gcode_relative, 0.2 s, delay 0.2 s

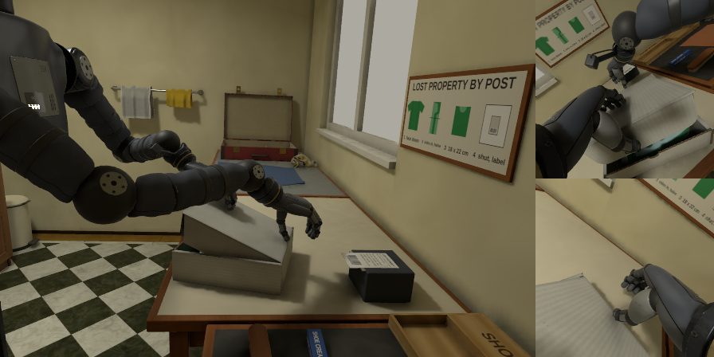R 686 78 102, 18 18 -97, 95 21 21, 44, tips 15 18 125, 21 77 125, 4 77 125, -13 78 122, -28 79 110. L 464 126 147, 21 -23 -95, -94 22 -26, 79, tips 15 1 124, 21 -94 126, 4 -93 126, -12 -94 121, -27 -92 108. Base. Camera 556 -754 442, 5 97 -23, 100 -4 5

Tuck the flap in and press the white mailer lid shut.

T1 G91 G1 X0.0 Y0.0 Z0.0 A0.0 B0.0 C0.0 S60.3
T1 M100 (thumb) 0.1 -0.1 -1.0
T2 G91 G1 X0.0 Y0.0 Z0.0 A0.0 B0.0 C0.0 S64.5
